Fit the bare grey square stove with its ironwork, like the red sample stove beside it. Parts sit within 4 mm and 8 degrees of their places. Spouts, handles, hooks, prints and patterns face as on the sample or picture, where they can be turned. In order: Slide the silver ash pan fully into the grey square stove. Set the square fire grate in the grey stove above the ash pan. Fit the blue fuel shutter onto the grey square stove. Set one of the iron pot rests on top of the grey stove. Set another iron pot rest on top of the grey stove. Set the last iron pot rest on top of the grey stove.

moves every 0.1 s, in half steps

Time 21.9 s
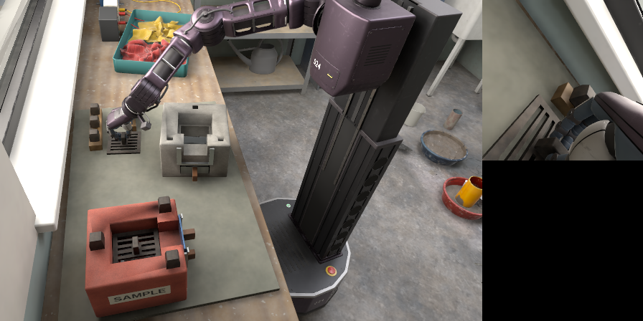C545 R433693463505596527401509487010t512528605i520551606m505551605r491534556l482533550e493618501

Rt501504498m500499499
Rt502511496i499494498m500496498r500500498l500501498
Rt502517493i498491496m499493496l501500498
R502500498t502518493i498490496r500500497
Rt502518493i498489496m499492497l501500498
Rm500492497r500500498
Rr500500498l501500498
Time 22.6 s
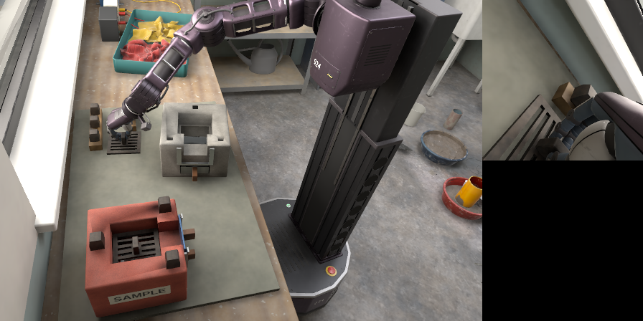C545 R434693463505596527401509487007t512530604i520549606m505550605r492534552l482533547e493618501

R502496498r500500498l500500498
R502484498
R504470499502498500500r500500498l500500498
R509452498502490502500
R517442498501480504500
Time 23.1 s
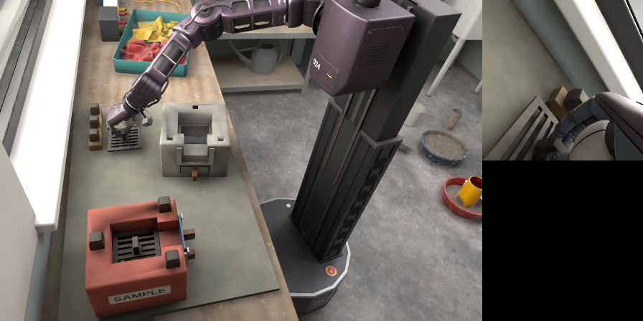C545 R434689462504596528402509485007t512530604i520549606m505550605r492534550l482533545e492615504

R521430496499470504500r500501498l500501499
R525426497501464504500
R528422496501462506500
R529422496501460506500
R530422494501460506500
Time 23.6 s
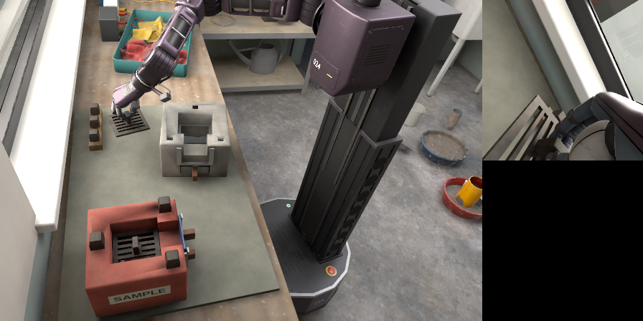C545 R440670462490596527412504453007t512530604i520549606m505550605r492534548l482534544e491603518

R530422494501460504500r500501499l500501499
R532426495501460504500
R536432496499460504500
R544444495499460506500
R553454493499460506500
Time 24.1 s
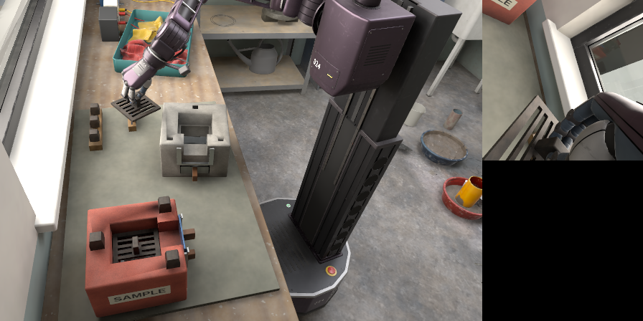C545 R448654461477595521433500426007t512530604i520549606m505550605r492535547l482535543e494594530

R561470493499460506500
R570482491499458504500
R576494490499458504500
R580500491497460503500
R582506491497460503500
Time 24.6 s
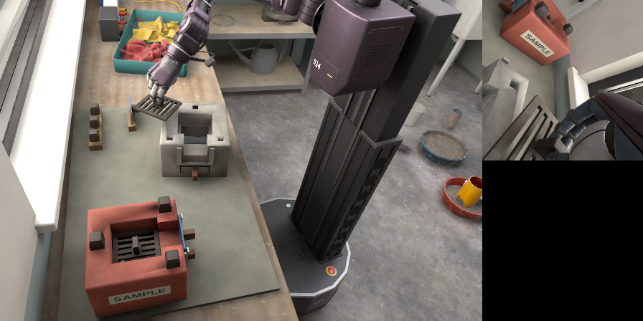C545 R465652459467594509463496407007t512530604i520549606m505550605r492535547l482535543e497593539

R580508491497460503500
R580512491495460503500
R578514490495460503500e510504519
R574514491495462503500
R565512492497466503500
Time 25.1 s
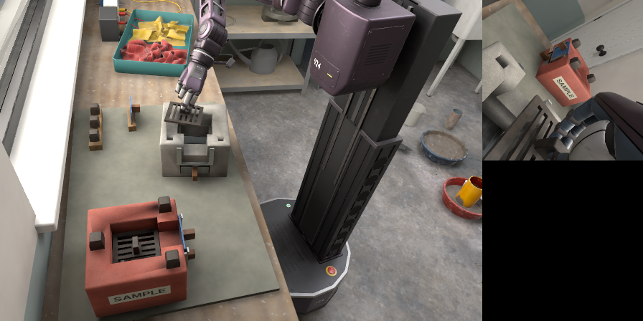C545 R483655456463593494496492400007t512530604i520549606m505550605r492535547l482535543e500595545

R551510493498474502500
R534506495498484502500
R517502498500492500500
R509498498500496500500
hold
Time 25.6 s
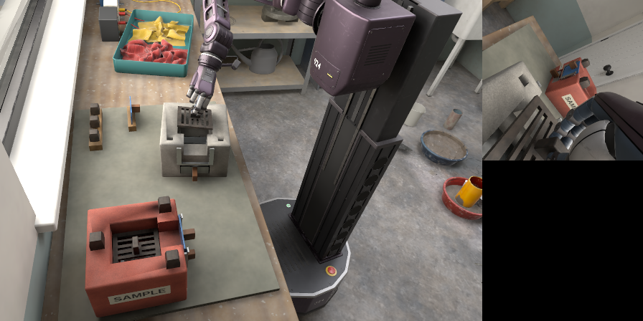C545 R489657456463592489506491401007t512530604i520549606m505550605r492535547l482535543e500596546

hold
hold
hold
hold
hold
R505498497
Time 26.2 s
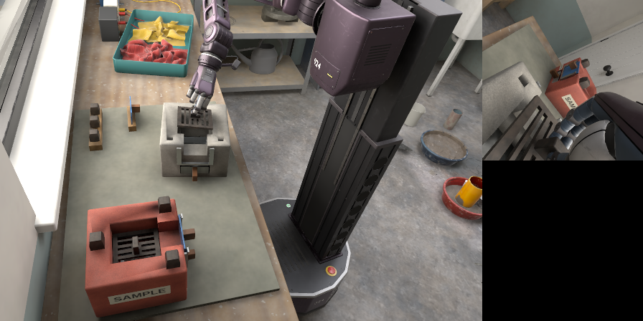C545 R489657455463592489506491401007t512530604i520549606m505550605r492535547l482535543e500596546

hold
hold
hold
R502494500495502503500
R502492502492502507500
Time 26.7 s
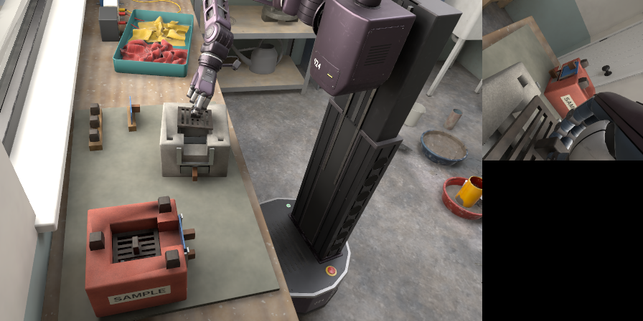C545 R489657455462592488506489401007t512530604i520549606m505550605r492535547l482535543e501596546

hold
R502498500497500503500
R502506498
R504514499
R507514504
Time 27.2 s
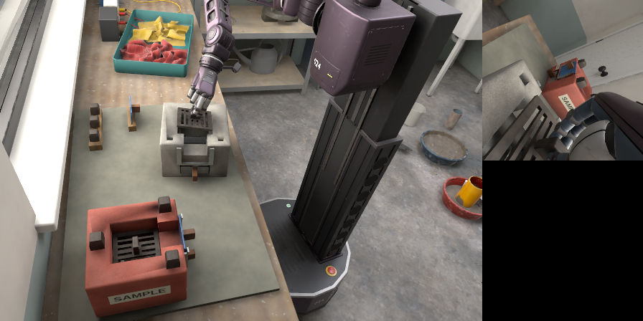C545 R489658456461591486506487401007t512530604i520549606m505550605r492535547l482535543e501599548

R510508508
R509508506502500498500t503517494m499491496r499501499
R504512501507500495500
R499520494512500490500
R497526493515500489500
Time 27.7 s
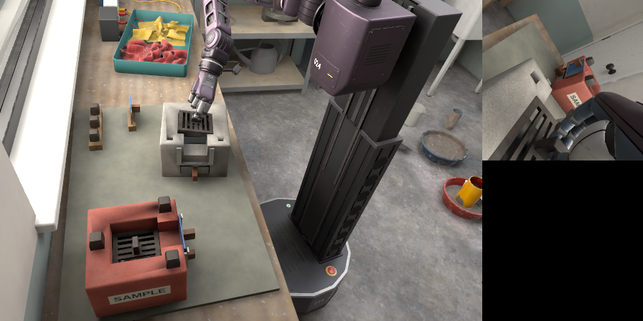C545 R490662456464593491506492400007t512530604i520549606m505550605r491536547l482535543e501599546

R495532493515500487500
R496534491513500488500
R497536493510500492500
R501532496
R502524498
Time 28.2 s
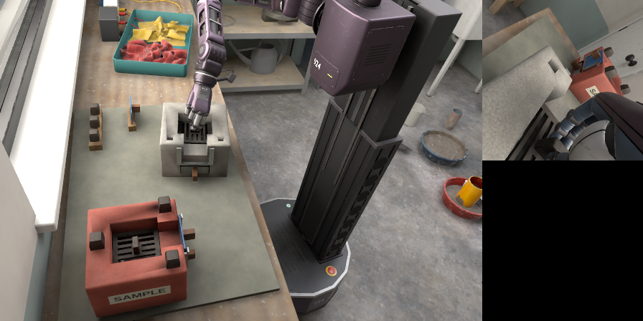C545 R488671455471596499505500400007t513530605i520549606m505550605r491536547l482535543e497600539

R504514499
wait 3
R502502498t501509497i499494498m500496498
Rt499500500i500499500m500499500
Rt500498500i500502500m500502500
R502496500t500496500i500505500m500504500
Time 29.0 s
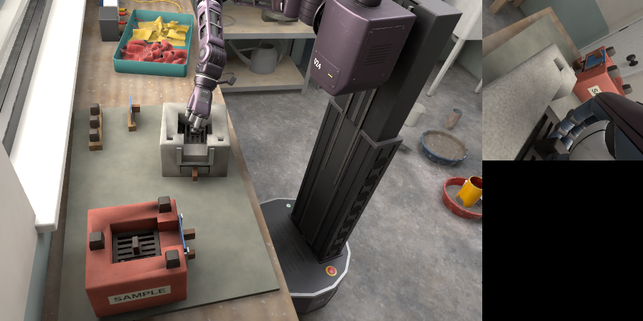C545 R489673455471596498505500400010t512528605i520550606m505550606r491536547l482535543e497602539

R500484500t501492499i500510499m500509499r500500501l500500501
R500468500t501499500i500502500m500502500
R498454500500504500500t500489500i500510500m500511500r500498505l501498505
R495446503502508498500t500490500i500509500m500509500r500499503l500499503
R483452513503518497500m500509500r500499506l501498503e507464508
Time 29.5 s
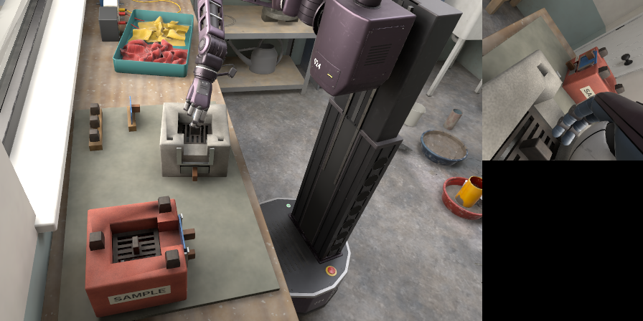C545 R488665456471596500503500400030t513518605i520561606m505561605r491535551l482533546e498596540

R469464520503526495500r500499504l501499502
R457478527504534491500r500499504l501499502
R450486532504538491500r500500502
R445494537504540491500l500500501
R444498539502540490500l500500501
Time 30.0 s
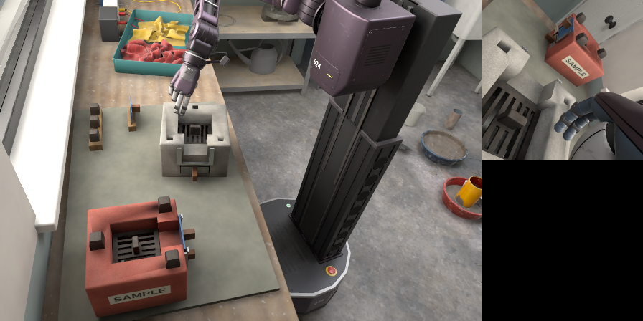C545 R477660463479597509475504403040t513513604i520566606m505565605r491534555l482532549e499592544

R445498537502540490500
R445498537502540490500l500500501
R445500537502540490500
R445504537502540490500
R447510536502540490500
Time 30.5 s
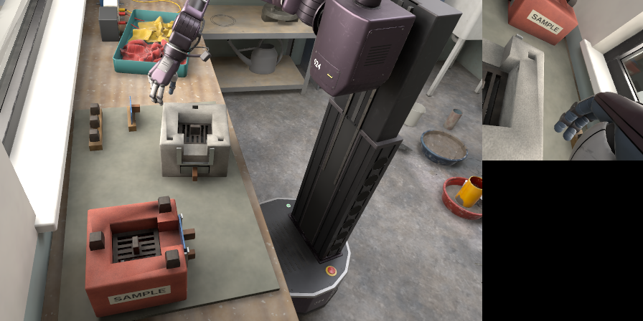C545 R464660473493599516445509417040t513513604i520566606m505565605r491534555l482532550e500592545

R447516536502540490500e497500495
R450520534500540490500e494506490
R450526534498542491500e494510490
R452532534498540491500e492516488
R453534535498540491500e493514486
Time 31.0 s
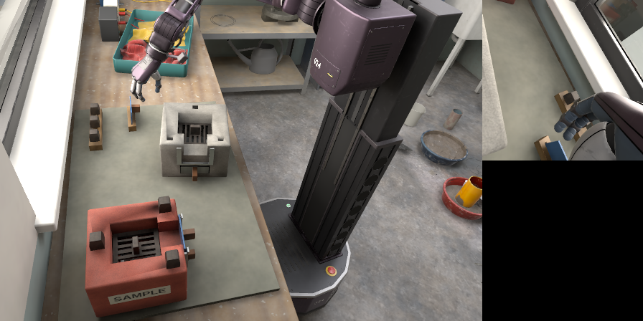C545 R451666482508599515421515441040t513513604i520566606m505565605r491534555l482532550e499594543

R454536533496540491500
R456536531496540491500
R459534530498538491500
R463532529497534493500
R473522521499524496500
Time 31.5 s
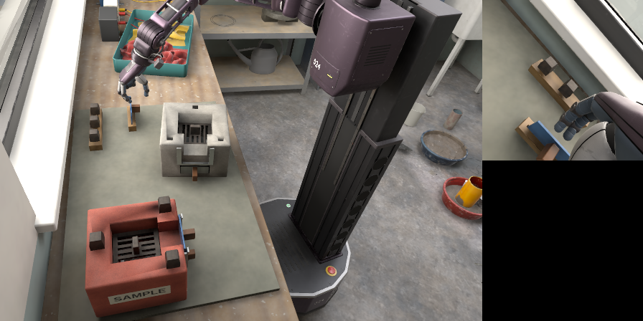C545 R440675490520598507407521469040t513513604i520566606m505565605r491534555l482532550e496599538

R483514513498516498500
R493506505
R498502502500504500500
hold
R502498500
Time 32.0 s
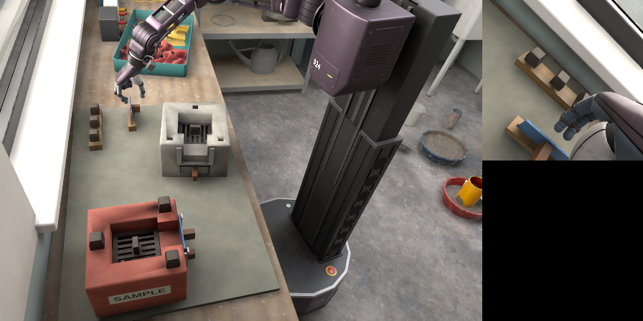C545 R437677492522597505405523476040t513513604i520566606m505565605r491534555l482532550e496601536

hold
hold
R502508500
R502520500t500505500i500494500m500495500
R502536500502500500500
R502542498m500495500
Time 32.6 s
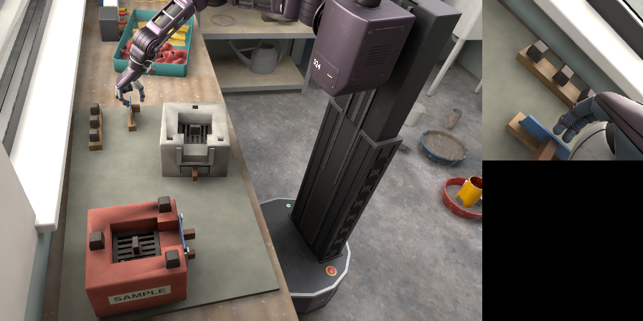C545 R437682492522597506405523477031t513517604i520561606m505561605r491534555l482532550e495603535

R502538498t500504500i500494500m500495500
R504528499t500504500i500494500m500495500
R504514501t500501500i500499500m501500500
R504506499t500507499i499496499m500497499
Rt501515496i498492497m500494497r500500497l501501498
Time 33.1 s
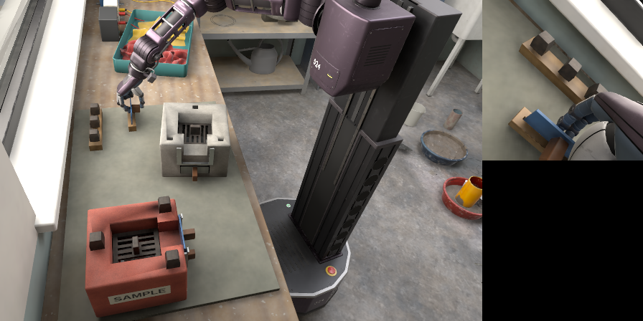C545 R437687492522597506405522477028t513518604i520559606m505559605r491534555l482532550e495606533

Rt502521494i498488497m499490496
hold
Rt502520494i499488497m500490497r500500498l501500498
Rr500500498
Rr500500498l500500498
Rr500500498l500500498
R504492499
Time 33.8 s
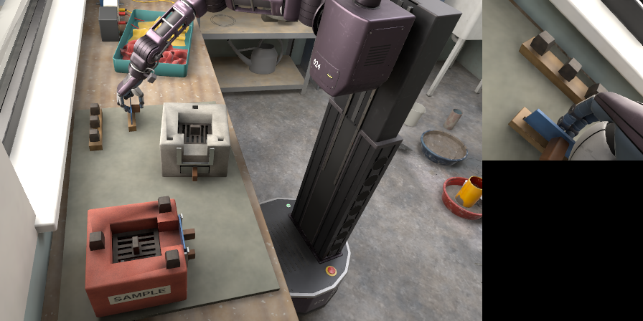C545 R437687492522597506405522477026t513520604i520558605m506558605r491534550l482533545e495606533

R504478499m499490497r500501498l500501498
R505462497500502500500
R510450492500508502500
R518446483500516502500r500501498l500501499
R527446471498526502500
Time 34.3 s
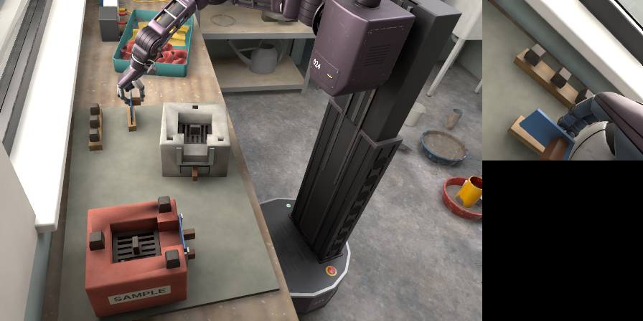C545 R439678490521598504404521484025t513520604i520558605m505558605r492535548l482535544e496602536

R533442462498532500500
R536440459498538502500
R538438455498540502500e497460487
R540438456496540501500
R540438456498540502500
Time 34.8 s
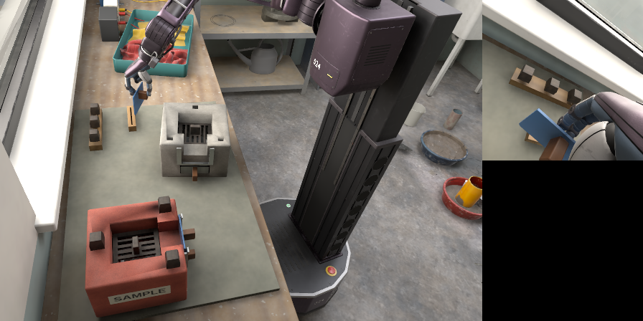C545 R448663479520598494403520515025t513520604i520558605m505558605r492536547l482535543e495593534

R540438456498542502500
R541440454498542502500e496452464
R543444452496542501500e496440452
R544452450498540502500e500432443
R546458451498540502500e502436435
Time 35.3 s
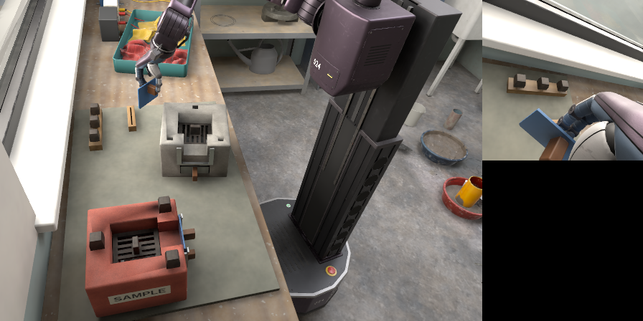C545 R457650468515598486414520547025t513520604i520558605m505558605r492536547l482535543e494581524

R548466447498540502500e506438428
R551474444498542502500e511440421
R552482442500540502500e515448411
R554488438500540502500e518458408
R555494436500540502500e520468408
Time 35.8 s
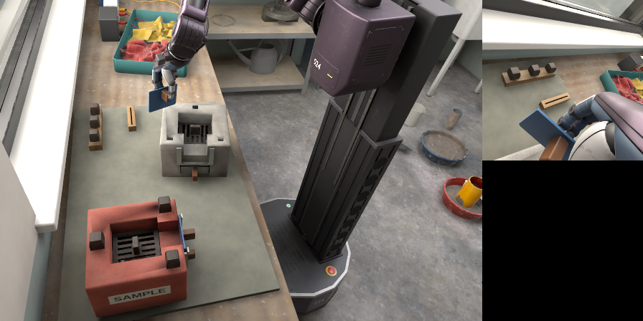C545 R470646454507598481435519574025t513520604i520558605m505558605r492536547l482535543e497567504

R557498437500542502500e524474409
R557498437499542504500e525486413
R557498435497540503500e521498421
R557504437497540503500
R554512440500540502500
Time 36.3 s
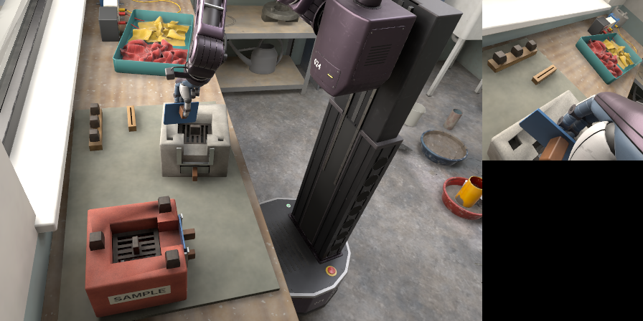C545 R483646438497598479464519592025t513520604i520558605m505558605r492536547l482535543e503564484

R551520444500540502500
R544526450500536502500
R535526461500530502500
R524522473500520502500
R516512485500512502500
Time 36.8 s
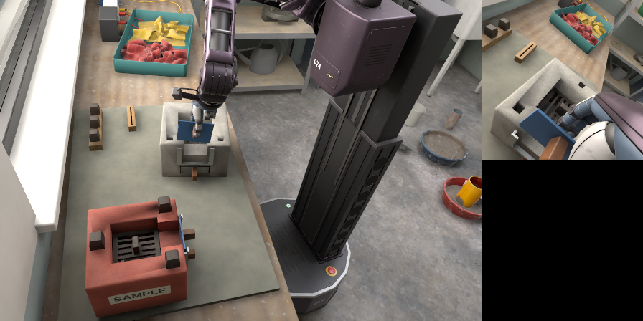C545 R491652428490598480488518598025t513520604i520558605m505558605r492536547l482535543e506571470

R510506494
hold
hold
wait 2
R502500500498500500500
R502502502497500497500
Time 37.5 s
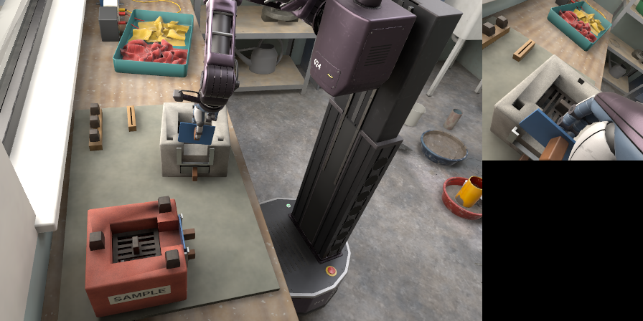C545 R492653428490597480489519598025t513520604i520558605m505558605r492536547l482535543e507572469

R502510502t503519494
R503516503e491518504
R504518501e492520500
R504516501e491518502
R506512501e494514501
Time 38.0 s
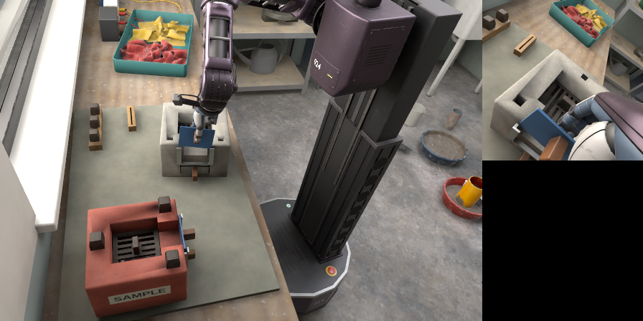C545 R492657428491597479490520597025t513520604i520558606m505558605r492536547l482535543e505575470

R508508502
R504508501501500496500
R498514500500500490500
R494524499501500486500e495522497
R492530498501500486500e495528493
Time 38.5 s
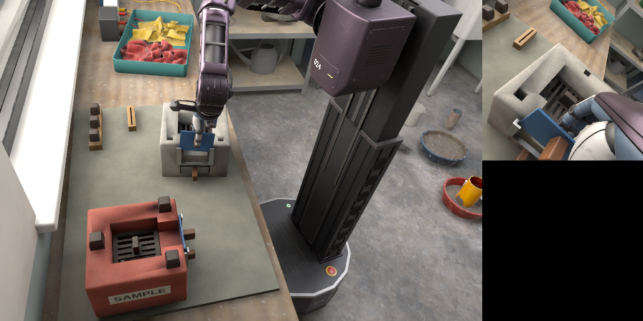C545 R492660428497598479491520597025t513520604i520558605m505558605r492536547l482535543e503579470

R496532499500500490500
R498532500501500494500
R500532500500500498500
R502530500
R502524500500500500500e494528501
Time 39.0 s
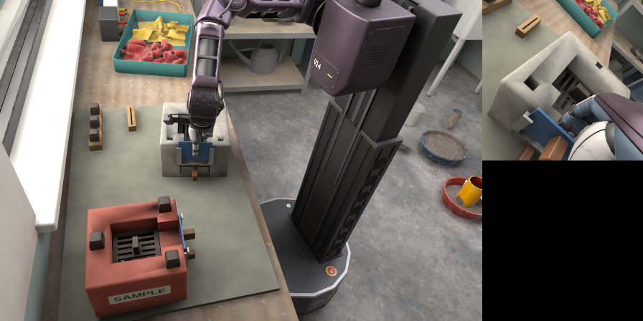C545 R491668428502598480492520598025t514520604i520558605m505558605r492536547l482535543e503586469

R502516500e495520503
hold
hold
hold
hold
R502502498500500498500t500510498i499494499m500495499
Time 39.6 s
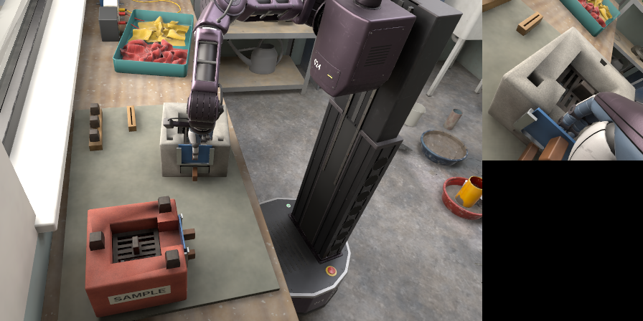C545 R491671428502598480492520598025t513520604i520558605m505558605r492536547l482535543e502588469

Rt501500500i500499500m500499500
Rt500498500i500502500m500502500
R502496500t500496500i500504500m500504500
R502488500t500494500i500508500m500507500r500500501l500500501
R502474500r500499504l500499503e504474501
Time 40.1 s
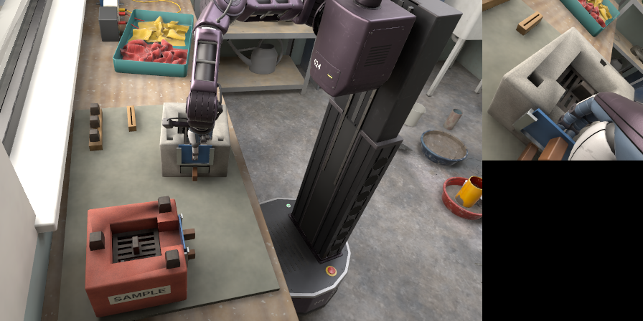C545 R490671428503598480492520598032t513517604i520561606m505561605r492536547l482535543e502588469

R504456499i500504500r500499503e510454500
R502438498t499499501r500499505l501498504e515442499
R504428499i499499500r500499504l500500503e518436502
R502428500t499501500r500499504e520438500
R502442498r500500502l500500501e520448500
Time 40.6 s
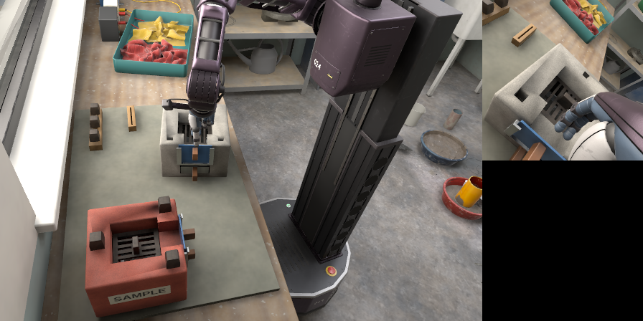C545 R491656428503598480492520598041t513513605i520566606m505566606r492534554l481534548e505575469

R502460498r500500502l500500501e515466499
R502480498r500500501l501499502e508482500
R502492500l501500501
hold
hold
Rl500499500
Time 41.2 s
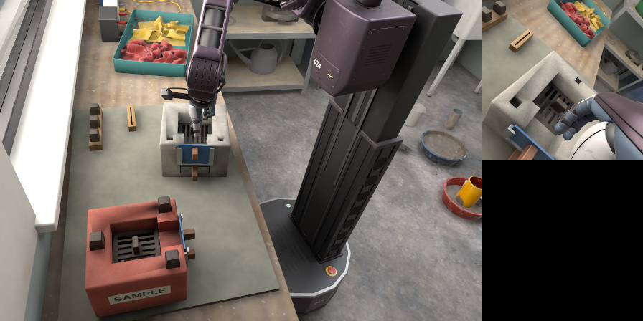C545 R491651428503598480492520598040t512513604i519566606m505566606r492534555l482533550e507570469

hold
B498496507
B494488519
B490478534
B486469546
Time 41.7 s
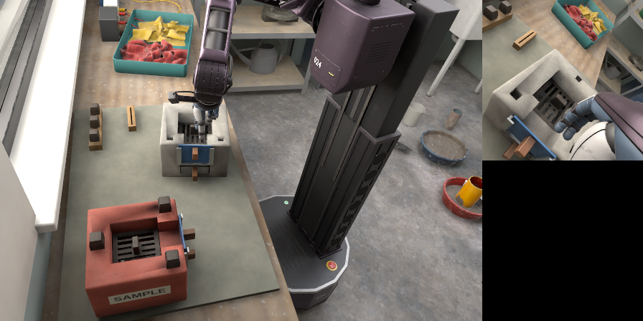C545 R495651427504598481486520597040t512513604i519566606m505566606r492534556l482532550e508570469

B483462557
B480456566
B479451573
B478448578
B479448578
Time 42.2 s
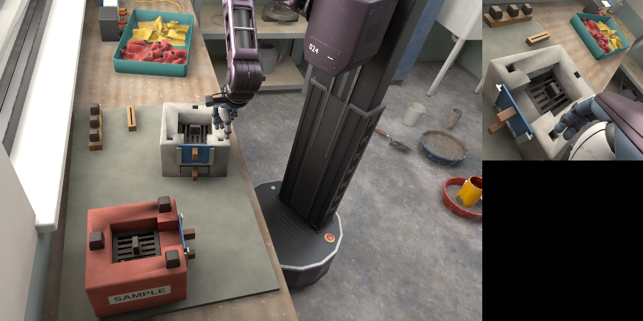C545 R509651429509598482462520590040t512513604i519566606m505566606r492534556l482532550e511570473

B479449577
B480452573
B481456566
B483461558
B486469547
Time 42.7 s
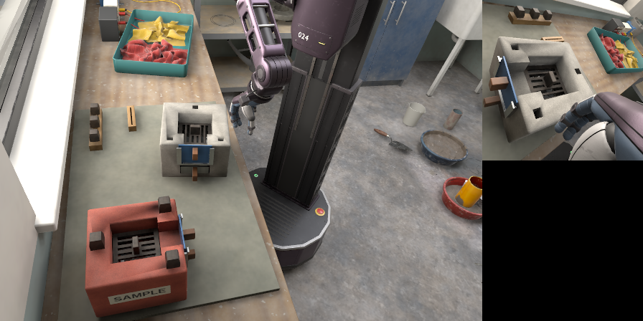C545 R521651434513598485441520578040t512513604i519566606m505566606r492534556l482532550e514570477

B490478535
B494486522
hold
hold
hold
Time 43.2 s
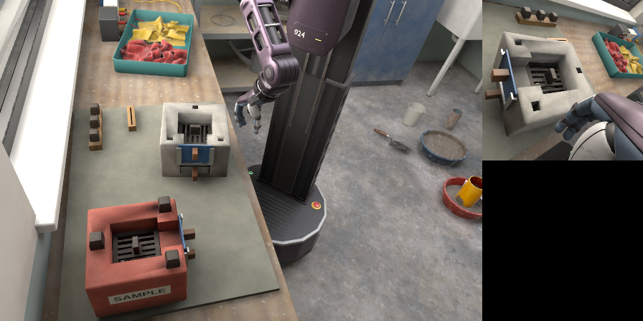C545 R524651435514598486437520575040t512513604i519566606m505566606r492534556l482532550e514570477

hold
hold
R488502508500496500500
R475506511500492502500
R451512520502486502500
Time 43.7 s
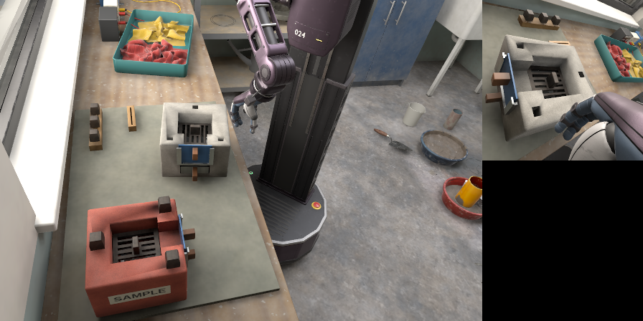C545 R521652436514598486435520573040t512513604i519566606m505566606r492534556l482532550e513570478

R431518526503482503500
R411522534503476503500
R402522536503474505500
R397518539501472504500
R397518539501472506500e432508547
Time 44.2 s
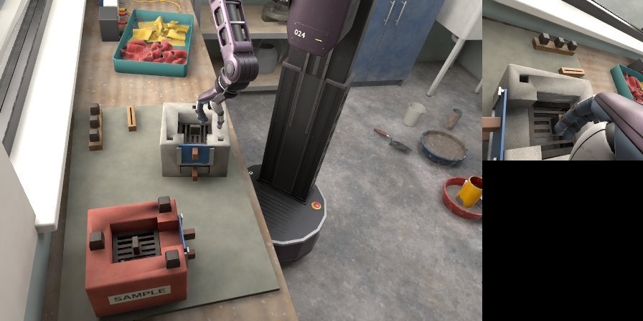C545 R497657444514599491420516558040t512513604i519566606m505566606r492534556l482532550e500570486

R397516539503472507500e430516550
R398514537503472507500e438512552
R396510537501470506500e445506554
R397510539501470506500e442514561
R397510539501472506500e436528570
